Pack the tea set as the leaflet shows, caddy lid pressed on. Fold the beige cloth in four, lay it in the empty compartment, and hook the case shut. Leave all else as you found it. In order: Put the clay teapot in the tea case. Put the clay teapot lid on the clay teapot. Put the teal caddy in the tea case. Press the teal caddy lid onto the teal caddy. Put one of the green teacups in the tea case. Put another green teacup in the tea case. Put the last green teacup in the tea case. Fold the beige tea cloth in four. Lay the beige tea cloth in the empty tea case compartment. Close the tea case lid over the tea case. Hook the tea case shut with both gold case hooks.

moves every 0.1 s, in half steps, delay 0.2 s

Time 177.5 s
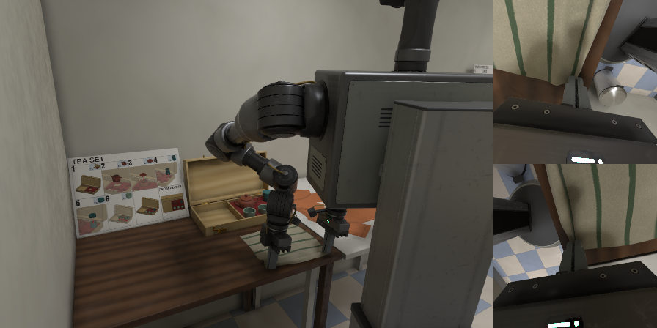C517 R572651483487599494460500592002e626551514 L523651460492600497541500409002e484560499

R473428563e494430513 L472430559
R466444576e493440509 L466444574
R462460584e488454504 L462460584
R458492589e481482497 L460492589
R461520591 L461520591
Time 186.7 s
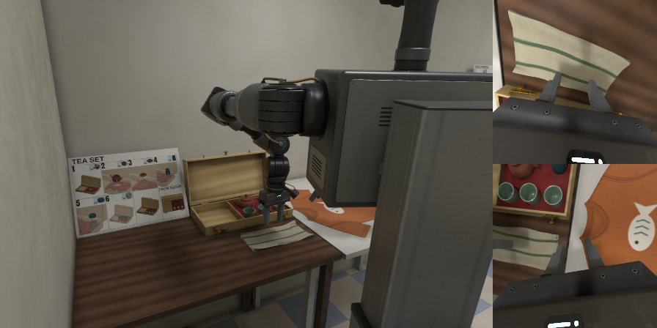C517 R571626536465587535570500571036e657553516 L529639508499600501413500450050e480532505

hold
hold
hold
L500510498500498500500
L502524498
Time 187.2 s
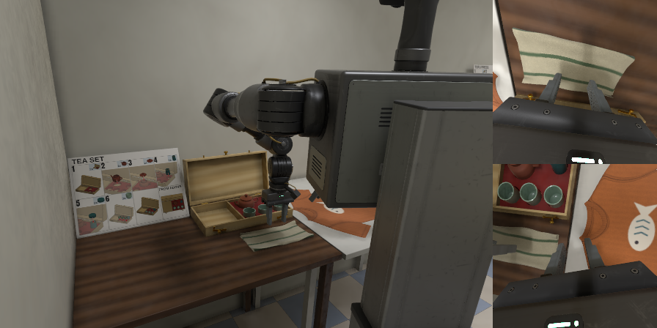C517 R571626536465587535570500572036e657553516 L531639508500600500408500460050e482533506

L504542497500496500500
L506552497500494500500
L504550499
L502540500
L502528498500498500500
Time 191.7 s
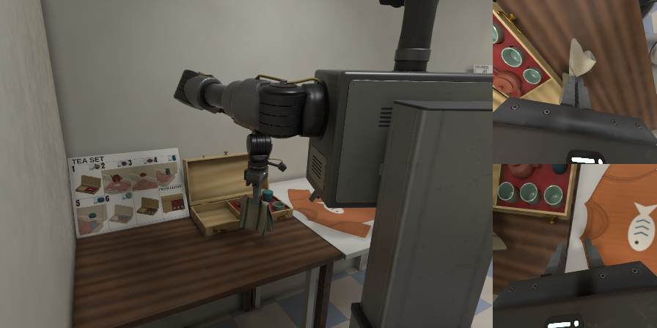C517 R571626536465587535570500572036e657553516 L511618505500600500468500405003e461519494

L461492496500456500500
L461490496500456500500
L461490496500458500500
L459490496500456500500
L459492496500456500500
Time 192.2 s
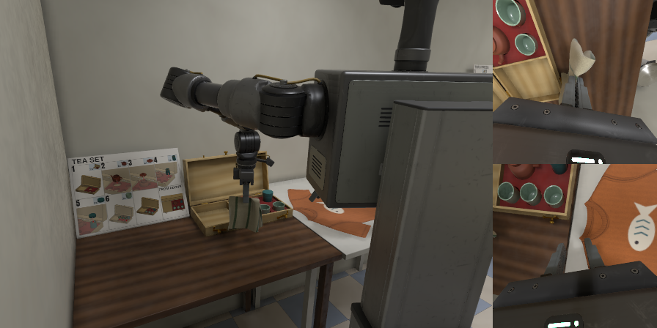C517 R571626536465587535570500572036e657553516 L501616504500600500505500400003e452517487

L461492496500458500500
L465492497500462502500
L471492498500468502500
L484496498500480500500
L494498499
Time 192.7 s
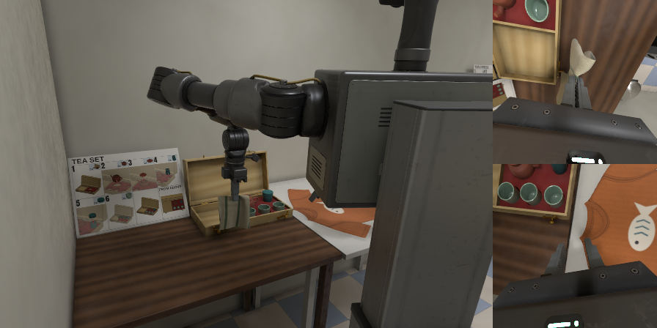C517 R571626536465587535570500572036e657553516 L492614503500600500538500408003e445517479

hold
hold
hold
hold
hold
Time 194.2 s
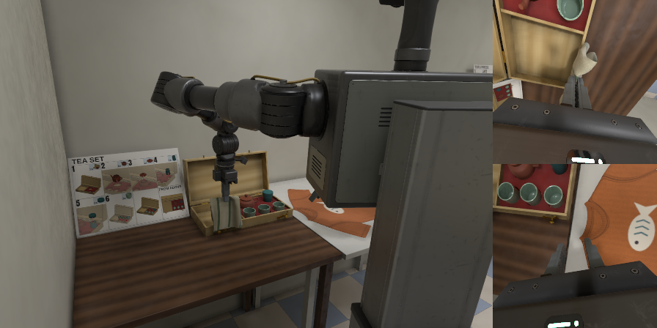C517 R571626536465587535570500572036e657553516 L483623519500600499544499410003e447520481

L472548561
L472550557
L472550557
L474550554
L475550552
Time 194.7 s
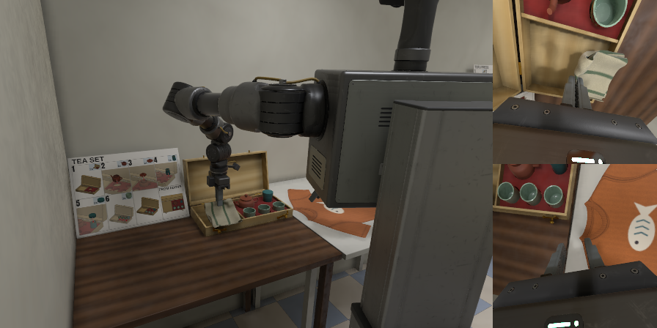C517 R571626536465587535570500572036e657553516 L476634533500600499544499410003e453528488

L477552550
L478550544
L485542533
L491534520
L497518508
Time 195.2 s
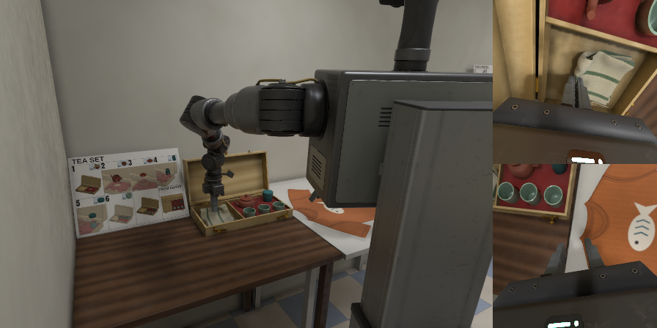C517 R571626536465587535570500572036e657553516 L470647545501600500544499410003e464538495

L498508502502500502529
L500500500
L500502500500500500500
L500500500
L500496500
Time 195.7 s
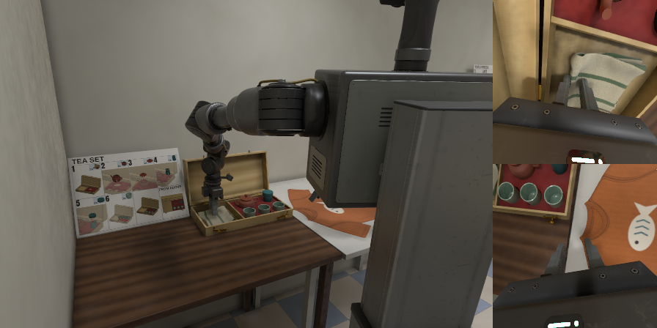C517 R571626536465587535570500572036e657553516 L469650547500600501544501410027e468543497

L502480498e492480501
L500462500500502500500e488464502
L502436502500506502500e479448495
L505416503501514504500e475444494
L507412507499524508500e485444496
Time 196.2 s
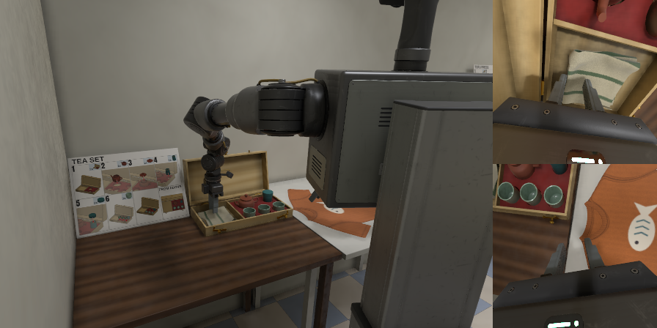C517 R571626536465587535570500572036e657553516 L469646547500600500543500410032e467539497

L509422509499534510500e497448505
L512438510498540512500e511452508
L512446512498542512500e516454514
L512452514498542512500
L512454512500542512512
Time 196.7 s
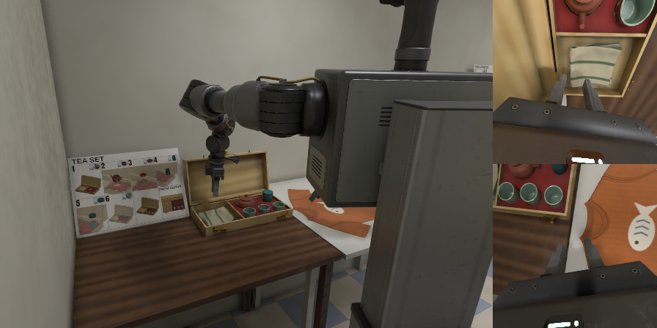C517 R571626536465587535570500572036e657553516 L471627549492600501519503402032e464526497

L514454514500542512500
L512452514500542512500
L512452516502540512500e508470503
L512454516502540512500e500482498
L513454518502540512500
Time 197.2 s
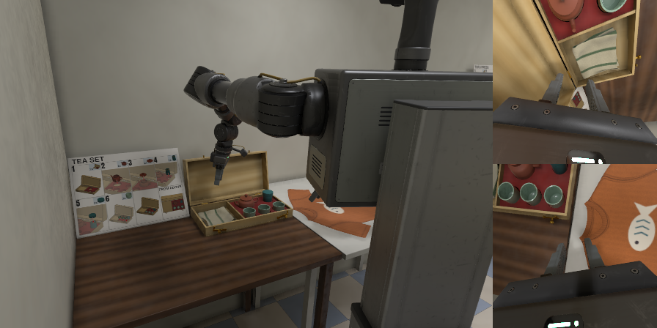C517 R571626536465587535570500572036e657553516 L474616552483598505483503401044e468517499

L513450522503542510500
L516450524503542510500
L516450524505542509500e499474496
L516450526506540511500e497480494
L514450528507540509500
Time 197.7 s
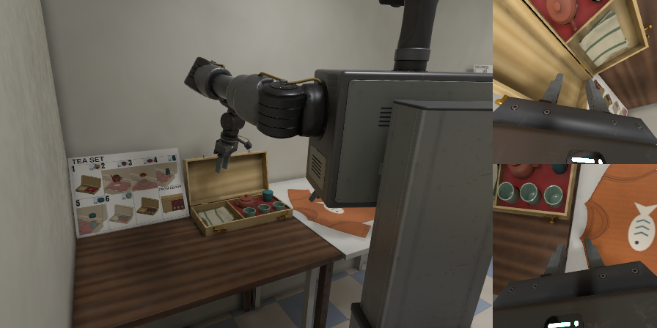C517 R571626536465587535570500572036e657553516 L478604558478596515450502413044e469510499

L514450528507542509500
L514450530507542509500
L518448530507542509500
L519450532507540509500
L516456526507536507500
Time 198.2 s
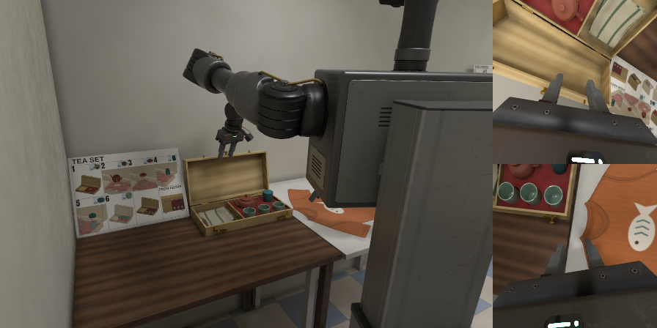C517 R571626536465587535570500572036e657553516 L481592565478593529423501436044e468504497

L511464523507530505500
L506478511505518503500
L503490506
hold
hold
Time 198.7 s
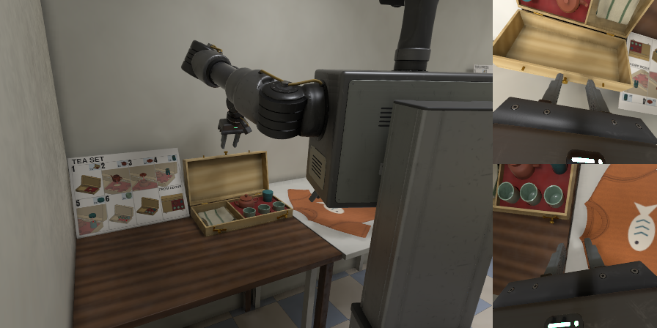C517 R571626536465587535570500572036e657553516 L484583570481590538410500457044e467498495

hold
L496506513
L492510531
L489520560e533534530
L485526579e546548540
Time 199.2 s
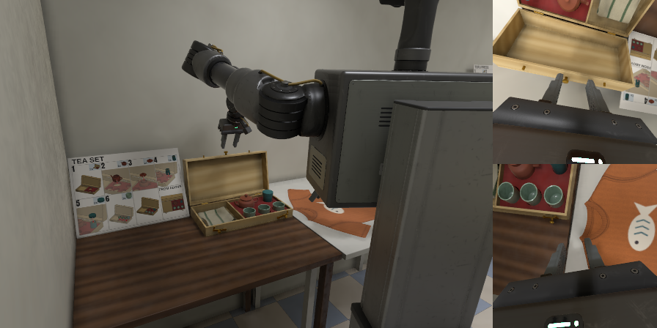C517 R571626536465587535570500572036e657553516 L484583571481590538410500457044e467498496

L485542575e550552539
L486548557
L489542534
L490530518
hold
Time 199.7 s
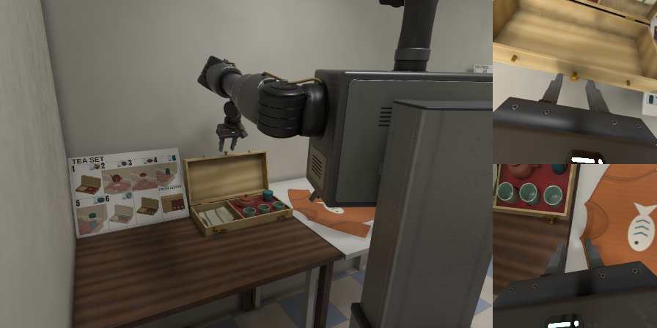C517 R571627536465587535570500572036e657553516 L481592587482591538410500457044e478509504

L498506500
hold
L502500500500500500469
hold
hold
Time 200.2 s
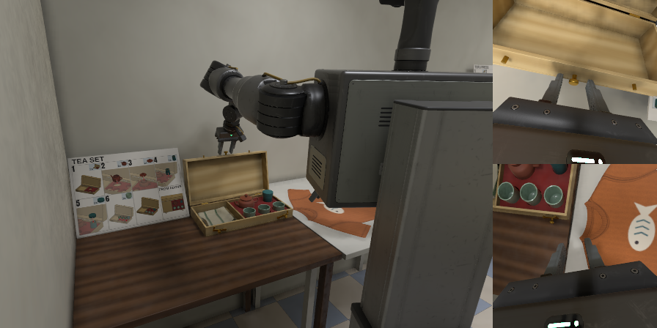C517 R571626536465587535570500572036e657553516 L480595588481591538410500457044e480512505

hold
hold
L498500498
L499500496
L506496485500500500494
L513492466
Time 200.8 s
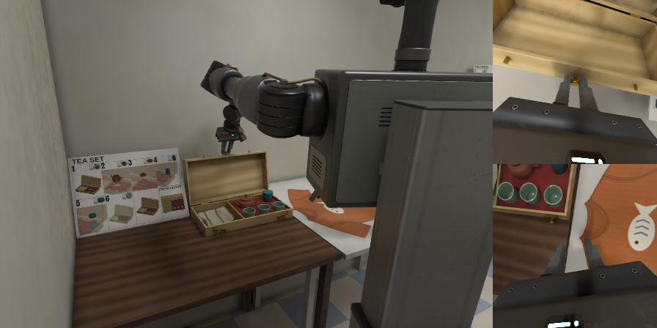C517 R571626536465587535570500572036e657553516 L480595589481591538410500457018e480512505

L529488435
L541488409
L550496396
L551506392
L549520392e471494480
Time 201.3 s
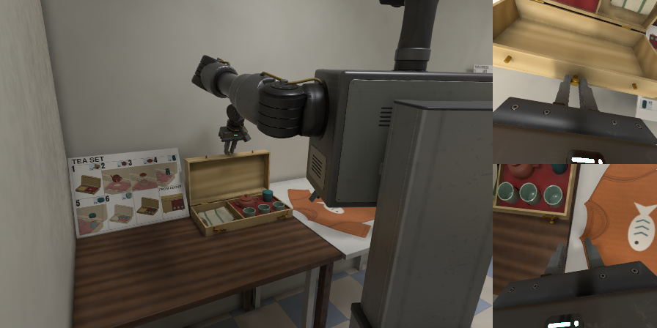C517 R571626536464587535570500572036e657553516 L485592578481590539410500456018e472507501

L547532394e482502488
L548546398e493508497
L545556403
L541568409
L538578416
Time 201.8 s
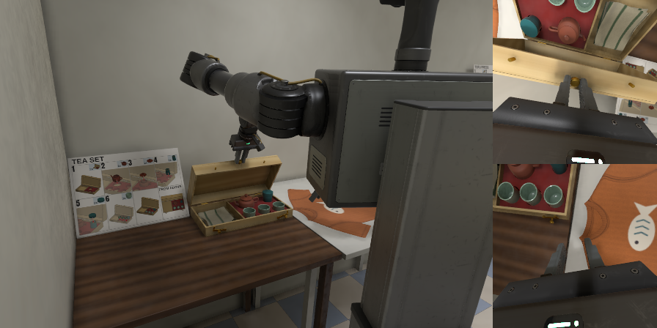C517 R571626536465587535570500572036e657553516 L497596553481590539410500457018e465506496

L535588422
L530596431
L524598444
L519598453e529572518
L513584466
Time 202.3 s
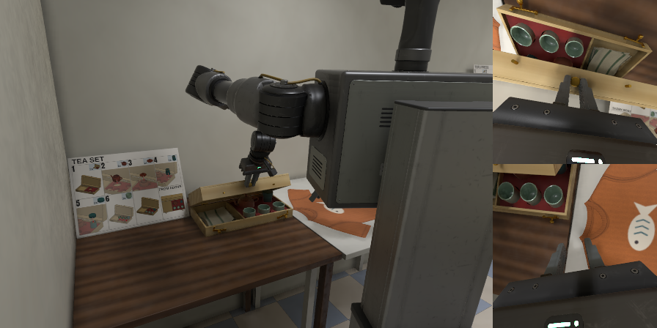C517 R571626536464587535570500572036e657553516 L507615533482590539410500457018e469518500

L509568477
L504548485
L503534490
L501526492
L501520492
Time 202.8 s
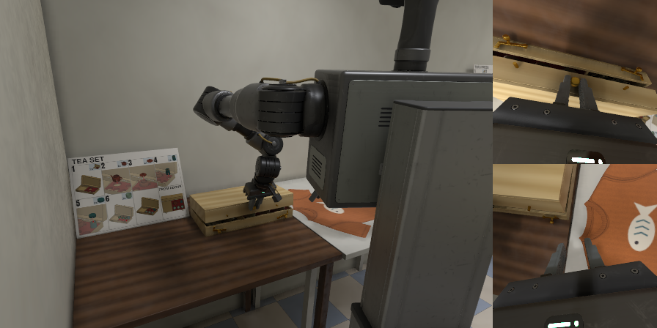C517 R571627536465587535570500572036e657553516 L511634525482590539410500457018e474533502

L501512494
L499506494498500500518
hold
hold
hold
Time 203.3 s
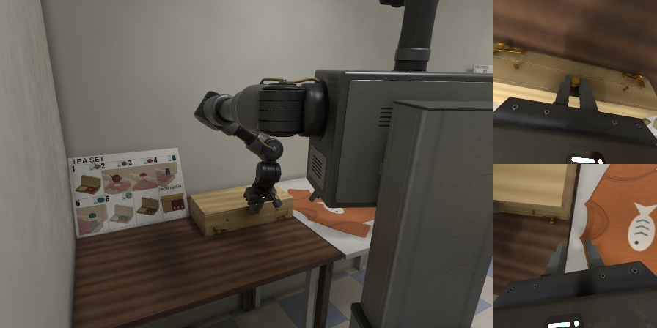C517 R571626536465587535570500572036e657553516 L511637525482590539410500457017e475536502

L502498500
L503484493
R498500498 L500472484
R488506498498506500500 L475472467498500498500
R471514496498512498500 L444484449e431496457
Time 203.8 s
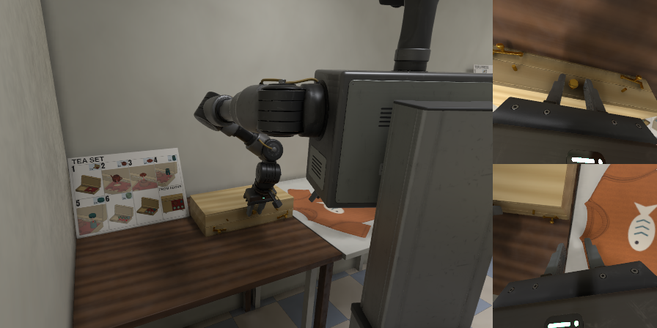C517 R571626536465587535570500572036e657553516 L511637524482591538410500457036e475536502

R443528496495522497500 L414502438496500499500e394514426
R420538493493530493500 L397518434496500499500e381520404
R408546493491536493500 L394526437495500497500e383514388
R412544493491536493500 L403526441495500497500e391514378
R432536494493530495500 L427518454e413518389
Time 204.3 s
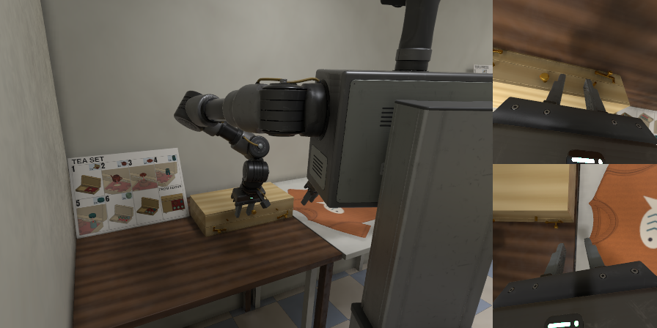C517 R562631535471589536579501562036e643556515 L497635512482592536410500457036e457535490

R457520494495520497500 L451510469e446514419
R479510497498510498500 L478504485
R494504501500504500500
hold
hold
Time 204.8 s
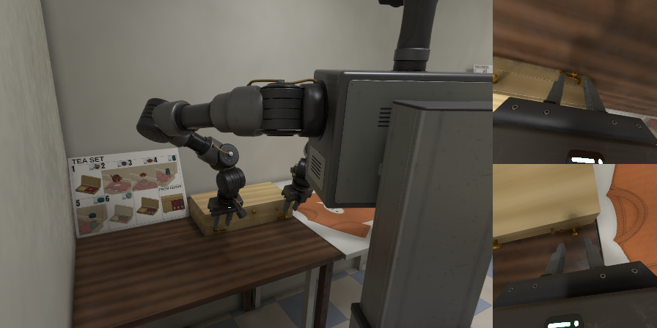C517 R547639534482592536590500544036e620560509 L480639502484593534410500457036e439538469

hold
R499510504 L497512505
R495524509 L494526511
R494542515 L492542517
R493548519 L491548520
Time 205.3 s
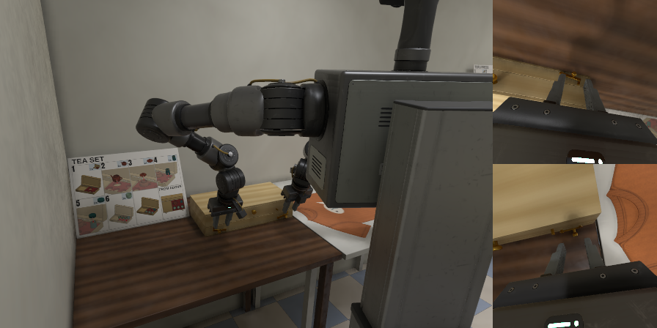C517 R547639534482591537590500543036e619560508 L480639503484593534410500457036e439539468

R492542517 L492542517
R494528511500500502473 L494528511500500500473
R497516505 L499514506
L500506502
L500502500
